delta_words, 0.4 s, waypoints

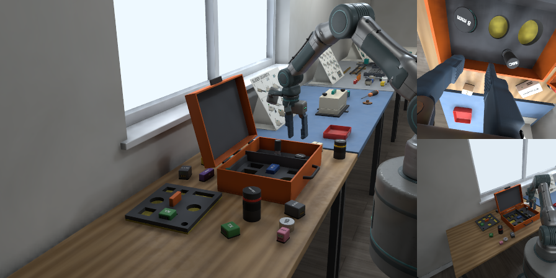R 329 556 1655, 7 99 9, -80 1 60, 44. Base. Camera 685, -1 32 95, 100 3 0

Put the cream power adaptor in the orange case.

R right 95 down 9 away 115 tipaway 5 cw 6 tipright 3 B500500500
